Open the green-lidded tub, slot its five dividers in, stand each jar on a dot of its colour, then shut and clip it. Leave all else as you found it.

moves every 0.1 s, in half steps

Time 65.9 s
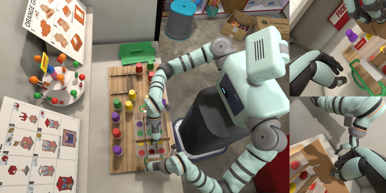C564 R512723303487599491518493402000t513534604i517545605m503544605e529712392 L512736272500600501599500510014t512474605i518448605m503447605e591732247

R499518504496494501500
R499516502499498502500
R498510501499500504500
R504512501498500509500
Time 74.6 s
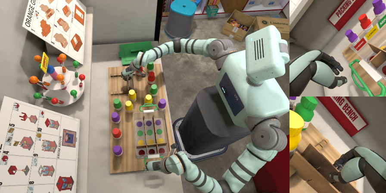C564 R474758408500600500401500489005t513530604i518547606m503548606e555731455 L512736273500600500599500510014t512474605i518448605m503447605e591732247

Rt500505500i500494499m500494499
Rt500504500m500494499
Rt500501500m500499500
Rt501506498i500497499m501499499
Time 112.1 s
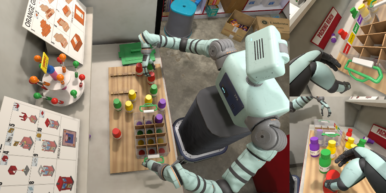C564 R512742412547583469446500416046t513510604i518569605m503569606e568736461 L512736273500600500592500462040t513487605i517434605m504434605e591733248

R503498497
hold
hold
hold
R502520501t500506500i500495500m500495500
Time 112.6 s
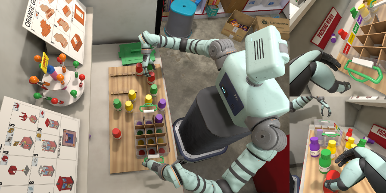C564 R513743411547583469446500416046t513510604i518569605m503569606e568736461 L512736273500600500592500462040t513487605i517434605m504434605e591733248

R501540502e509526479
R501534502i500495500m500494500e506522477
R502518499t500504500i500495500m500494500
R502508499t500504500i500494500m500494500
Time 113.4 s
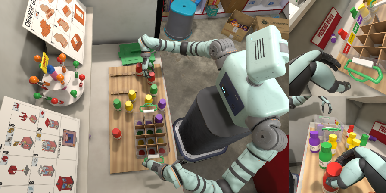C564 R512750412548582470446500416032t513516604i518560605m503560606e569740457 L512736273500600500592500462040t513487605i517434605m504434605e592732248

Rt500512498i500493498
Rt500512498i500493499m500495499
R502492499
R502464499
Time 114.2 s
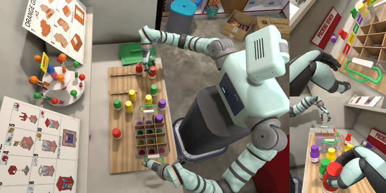C564 R513732410547583470446500416030t513517604i518560606m503560606e564731463 L512736273500600500592500462040t513487605i517434605m504434605e592733248

R507408446498502501500
R510426426
R514444411500504500500e454484469
R515464400e454500455
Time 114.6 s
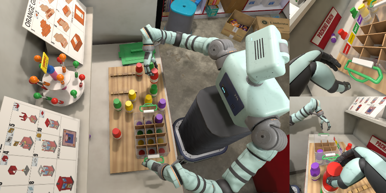C564 R515715391547583469444501417030t513517604i518560606m503560606e554723461 L512736273500600500592500462040t513487605i517434605m504434605e592732248

R515480394498504501500e456510446
R515490392498506501500e458514439
R515496394e461516434
R515496394498504501500e461514428
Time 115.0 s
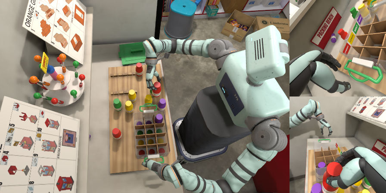C564 R517713371546583468442501419030t513517604i518560606m503560606e545725448 L512736273500600500592500462040t513487605i517434605m504434605e592732248

R517498391498506501500e464512423
R517498391e467510420
R515498392498504501500e472506415
R515498392498506501500e477504411
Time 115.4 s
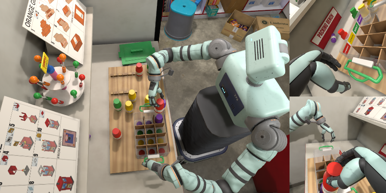C564 R521713344545582466439501421030t513517604i518560606m503560606e537726431 L512736273500600500592500462040t513487605i517434605m504434605e592733248

R517498391e481502410
R515498392499504502500e484500409
R515498392499506502500e492498407
R515498394498506501500e498496407
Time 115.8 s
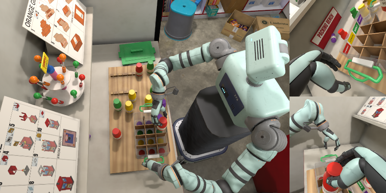C564 R524713320544583464436500423030t513517604i518560606m503560606e533725411 L512736272500600500592500462040t513487605i517434605m504434605e592733248

R517502393498504501500e505496407
R516510396499504502500e512498411
R514516404499506502500e511492428
R511510443e506492461
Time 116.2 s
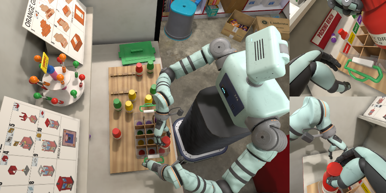C564 R526716298542583463434500425030t513517604i518560606m503560606e534723393 L512736272500600500592500462040t513487605i517434605m504434605e592733248

R506502484
R502498501
Rt502511498i499493498m501495498
hold
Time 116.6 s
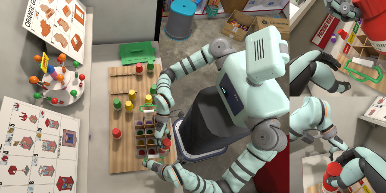C564 R527716297542583462434500425030t513517604i518559605m503559606e535722392 L512736273500600500592500462040t513487605i517434605m504434605e592733248

hold
R501498502
hold
hold
R501496504
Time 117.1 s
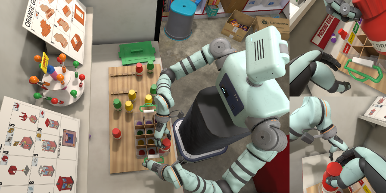C564 R526716297542583462434500425030t514517604i518559605m504559605e535723392 L512736272500600500592500462040t513487605i517434605m504434605e592733248

hold
hold
R501534504501500502500
R502570506503500503500
R502576506e515534523
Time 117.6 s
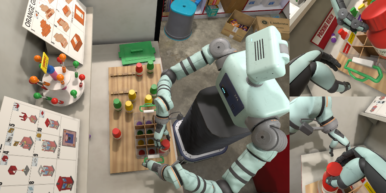C564 R526725297541584463434500425030t514517604i518559605m504559605e537727393 L512736272500600500592500462040t513487605i517434605m504434605e592733248

R501574504501500502500e513528525
R501584502e524538518
R502590501
R503568503
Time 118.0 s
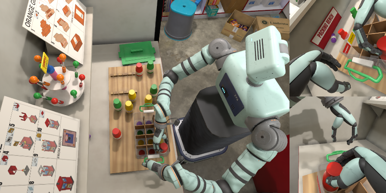C564 R526744297540584464434499425030t514517604i518559605m504559605e542735398 L512736272500600500592500462040t513487605i517434605m504434605e592733248

R501536504
R503512503
R502500501t499511498m500496499
hold
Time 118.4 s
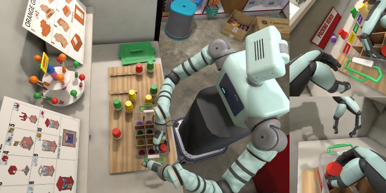C564 R526749298540584464434499425030t514517604i518559605m504559605e544738398 L512736272500600500592500462040t513487605i517434605m504434605e592733248

hold
hold
hold
R501496504
hold
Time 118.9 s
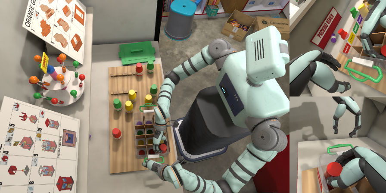C564 R526749298540584464434499425030t513517604i518559605m503560605e544738398 L512736272500600500592500462040t513487605i517434605m504434605e592733248

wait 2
Rt500506499i500497499m500498499 Lt500503500i500496500m500496500
Rt501500500i500499500m500499500
Rt500499500i500501500m500501500
R501490504t500499500i500502500m500502500
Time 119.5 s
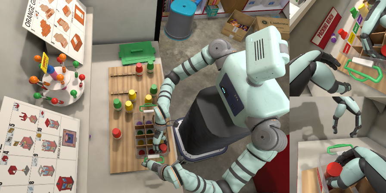C564 R526749298540584464434499425033t513515605i518560605m503560606e544738398 L512736272500600500592500462046t513490605i517431605m504431605e592733248

R498456509501500502500t500498500i500502500m500503500
R497418518503502503500t500497500i500503500m500503500
R491408534505504505500i500503500m500504500
R485416548510506507500t500499500 L498496507498502501500
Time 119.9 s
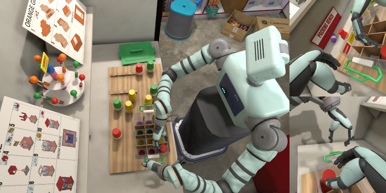C564 R525738300538585465433499426038t513513605i518563605m503563606e538731400 L512736272500600500592500462046t513490605i517431605m504431605e592733248

R477434565514506513500 L471496535490508507500
R470450577516508514500t500501500i500501500e471456544 L441496565480514512500
R468466586519510515500e477464552 L430496576477516515500
R467480590521510517500e483466559 L429496579478518517500
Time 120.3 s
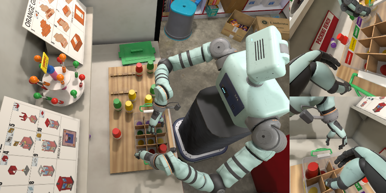C564 R519725315528592472428500430040t513513605i518565605m503566606e531721410 L503736281494599491589501455047t513490605i517431605m504431605e582731256

R467490590521510517500e488470562 L431496578478518517500
R467494590521510517500e495474564 L432496575478518517500
R467496590521512517500e499478563 L432498575478518517500
R467496590521510517500 L430498576478518517500
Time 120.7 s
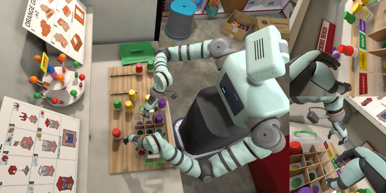C564 R510723338511599487422501438040t513513605i518565605m503566606e530715424 L484736299479594474581502441047t513490605i517431605m504431605e571727269

R467498588521510517500 L430502574478518517500
R469498582519510515500 L431508572478518519500
R483498551511506509500 L436522568480516516500
R496496516505502503500 L446532559483514513500
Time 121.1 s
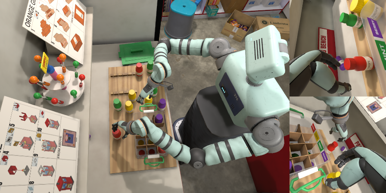C564 R503723355500600499418500443040t513513605i518565605m503566606e531710436 L468740315465586463572500431047t513490605i517431605m504431605e562720282

L470522533490510509500
hold
hold
L503498497501500502500
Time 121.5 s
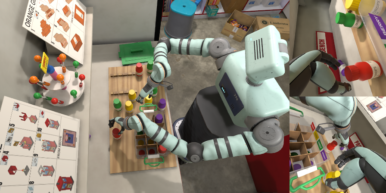C564 R503723355500600500418500443040t513513605i518565605m503566606e531710436 L463743319460582460569499428047t513490605i517431605m504431605e560718286

R504498499
hold
hold
L504496499
R503496497
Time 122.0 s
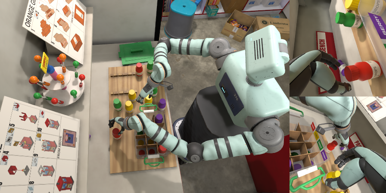C564 R503723355500600500418500443040t513513605i518565605m503566606e531710436 L463743319459582460569500428047t513490605i517431605m504431605e560718286

R505496495
hold
hold
hold
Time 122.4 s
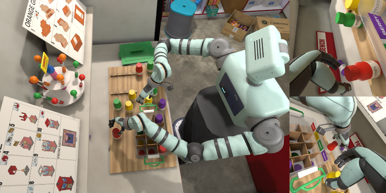C564 R503723355500600500418500443040t513513605i518565605m503566606e531710435 L463743319459582460569500428047t513490605i517431605m504431605e560718286

L504520499t500495500i500505500m500505500
L503540497502500499500
L503534497t500494500i500505500m500505500
L504520499t500496500i500505500m500505500
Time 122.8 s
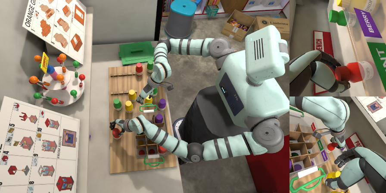C564 R503723355500600500418500443040t513513605i518565605m503566606e531710435 L463750319460583461569500428036t513485605i517436605m504436605e561721287

Lt500496500i500505500m500505500
L502498499500498500500t500495500i500505500m500505500
Lt500500499i501500500m500506500
L504496499t500497499i500502499m500501499
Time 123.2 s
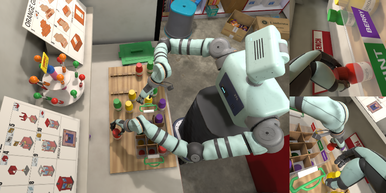C564 R503723355500600500418500443040t513513605i518565605m503566606e531710435 L463751319460583461570500429032t513485605i518438606m504440606e561721287

Lt500492498i500505499m500501499
Lt500487498i500507499m500502499
Li500507499m500503499
L504492499m500504499
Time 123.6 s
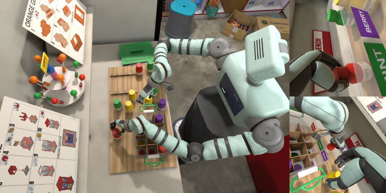C564 R503723355500600500418500443040t513513605i518565605m503566606e531710435 L463751319460583461570500429030t513482604i518439605m504440605e562721287

L504464499t501489498i499508499
L504432499
L506410498
L508398498e482452487
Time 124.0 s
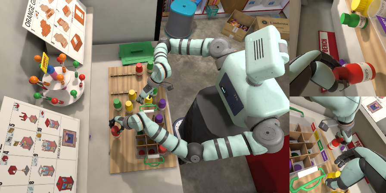C564 R503723355500600500418500443040t513513605i518565605m503566606e531710435 L464736319460583461570500428030t513482604i517439606m503440605e560717286

L516396491e484448473
L526398482e490458472
L540408472e500476465
L556424463
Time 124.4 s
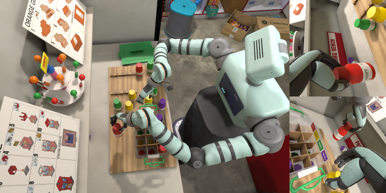C564 R503724355500600500418500443040t513513605i518565605m503566606e531710435 L470715315460583461570500428030t513482604i517439606m503440605e558709279

L572446453
L582470443500500500500
L587490440
L587504440
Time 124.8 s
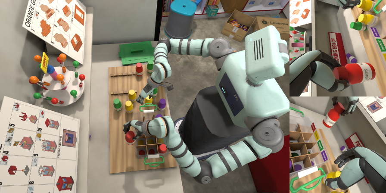C564 R503723355500600500418500443040t513513605i518565605m503566606e531710435 L488710303459582461570501428030t513482604i517439606m503440605e565713265

L580526446
L567542456
L540530474
hold
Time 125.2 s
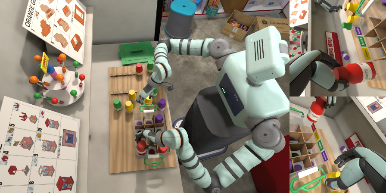C564 R503723354500600500418500443040t513513605i518565605m503566606e531710435 L499716295459582461570501428030t513482604i517439606m503440605e575721254

R501498502
hold
hold
hold
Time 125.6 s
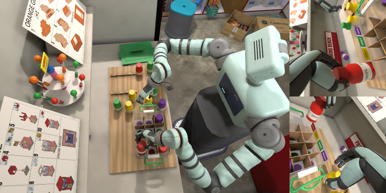C564 R503724355500600500418500443040t513513605i518565605m503566606e531710435 L499716295460583461570500428030t513482604i517439606m503440605e575721254

L502532499505500496500
L502566501509500493500
L502576501e530550512
L502578499502500499500
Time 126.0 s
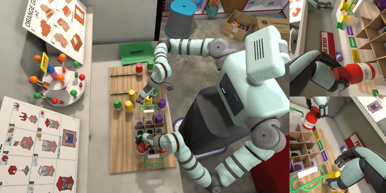C564 R503723354500600500418500443040t513513605i518565605m503566606e531710435 L499731295462585464570501428030t513482604i517439606m503440605e580728255

L502588501
L502592501
L502570501
L504540501
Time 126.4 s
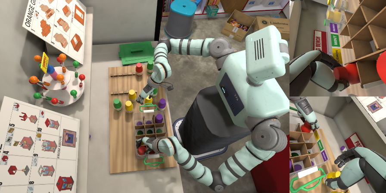C564 R503723354500600500418500443040t513513605i518565605m503566606e531710435 L499747295462585464570501428030t513482604i517439606m503440605e587738257

L504516499t499489498i500508498
hold
hold
R508522521495498497500t500497500i500503500m500502500 Lt500492499i500506499m500503499
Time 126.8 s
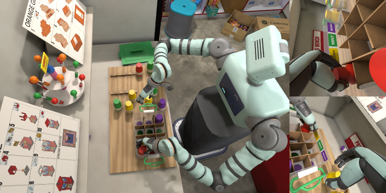C564 R503724355501600499418500443040t513513605i518565605m503566606e531710435 L499750295462585464570501428030t512483604i518440605m503440605e588738257

R514546542490494494500t500496500i500504500m500503500e540554547 Lt501497500i500502500m500501500
R517552551490492493500e550560552 Lt501500500i500499500m500499500
R514552550490492493500 L501490502502500499500t501501500i500498500m500498500
R514554548490492493500 L498456499509502489500t500501500i500498500m500498500
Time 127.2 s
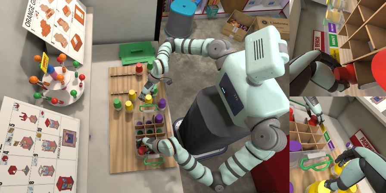C564 R506737366507599491422499438047t513510605i518569605m503569606e542722447 L499748295463587466570501428034t513485605i518438606m503439605e588739257

R515550544492494494500 L495422497519506478500t500502500i500497500m500497500
R510530528497496497500 L489412497523506473500t500503500i500497500m500495500
R505508509499498498500 L482418497523506473500t500502500i500497500
L478430496523506473500m500498500
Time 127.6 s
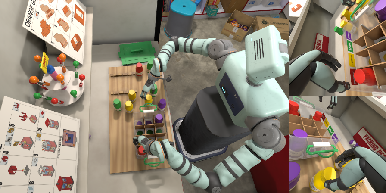C564 R508742371509599488423500436047t513510605i518569605m503569606e550726454 L496731295481597483566500425040t512487605i518434606m504434605e577725255

L474444497523506473500
L466458497524506474500i500501500
L463472500521506477500i500501500
L478484502513504486500
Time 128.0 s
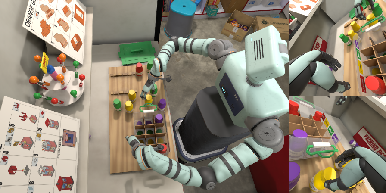C564 R508742371509599489423500436047t513510605i518569605m503569606e550726454 L489724295500600499563500422040t512487605i518435606m504434605e567711260

L496494501
hold
hold
hold
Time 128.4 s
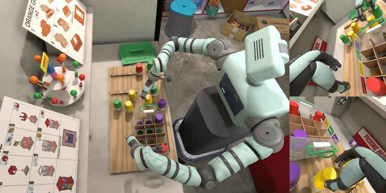C564 R508742371509599489423500436047t513510605i518569605m503569606e550726454 L489723295500600500563500422040t512487605i518435606m504434605e566710260

hold
L502498499
L501498498
hold
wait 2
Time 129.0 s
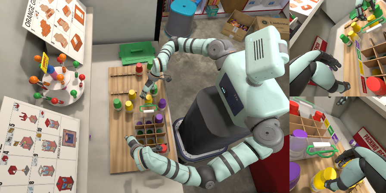C564 R508742371509599489423500436047t513510605i518569605m503569606e550726454 L489724295500600500563500422040t512487605i518435606m504434605e566710260

R504520499t500506500i500495500m500495500
R504542499
R504536499i500495500m500494500
R502520499t500504500i500495500m500494500
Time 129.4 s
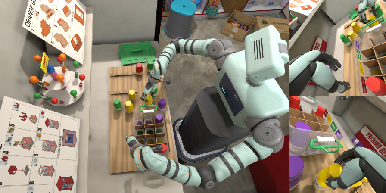C564 R508750370510599489423500436036t513515605i518564605m503563606e553730453 L489724295500600500563500422040t512487605i518435606m504434605e566710260

R502508499500500500500t500504500i500495500m500494500
Rt500504500i500495500m500494500
Rt500499500i500495500m500500499
Rt500504499i500498500m500498499
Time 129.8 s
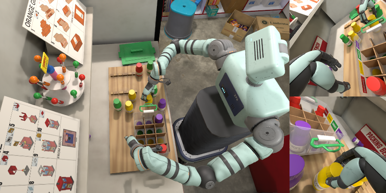C564 R508750370510599489423500436032t513515605i518559606m503560605e553731453 L489724295500600500563500422040t512487605i518435606m504434605e566710260

Rt500509498i500497499m500497499
Rt501512498i500496499
Rt500508499i500497499
R502492499
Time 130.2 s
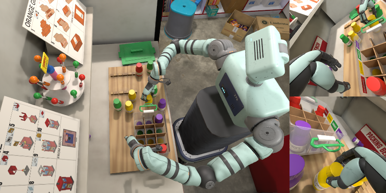C564 R508750370510599489423500436031t513517604i518560605m503560606e553731453 L489724295500600500563500422040t512487605i518435606m504434605e566710260

R502466499i499496499e489488497
R502436499e475468499
R502412499e463448502
R502400499t501508499i500495499m501496499e459438501
